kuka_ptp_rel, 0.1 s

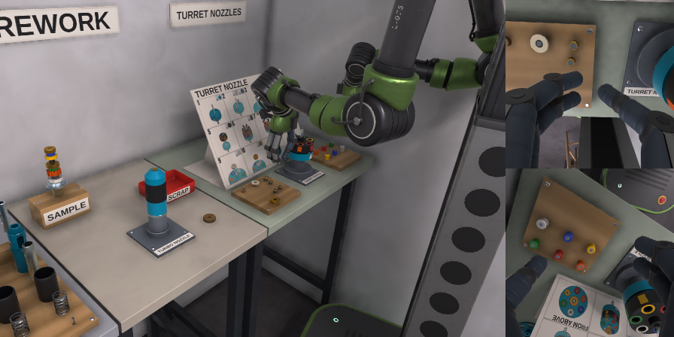R joints -3 -34 125 -38 -79 -105, 273 -277 143, 0 0 -100, -36 93 0, 88, tips 0 -53 145, 12 52 147, -12 52 147. L joints -28 -2 93 40 -84 99, 385 -21 97, -1 0 -100, -29 -96 1, 16, tips 0 17 145, 12 -15 147, -12 -16 147. Torso joints 787. Base. Camera -11 961 602, 39 -80 -46, -88 -47 6

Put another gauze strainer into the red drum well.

R: GRIP(87.9)
L: PTP_REL {A1 0.95, A2 -0.11, A3 -1.12, A4 0.17, A5 0.92, A6 -1.11}
L: GRIP(15.4)
